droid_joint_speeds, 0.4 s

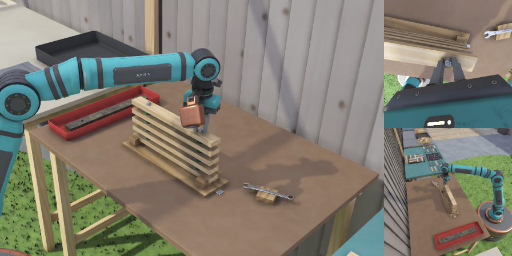R joints 41 17 73 0 90 128, 637 -506 210, 0 1 -100, 19 -98 -1, 21. Camera -587 -1222 1052, 73 45 -51, 54 -84 3

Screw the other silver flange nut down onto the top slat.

[0.00, -0.01, 0.01, 0.00, -0.01, -1.97, 0.81]
